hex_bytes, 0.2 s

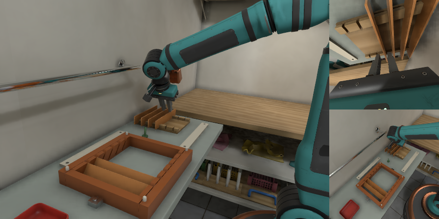R 26 274 886, 23 85 48, -90 0 43, 20. Camera 345, 2 30 95, 100 -6 0

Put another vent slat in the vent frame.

8397FD85D800800800D24
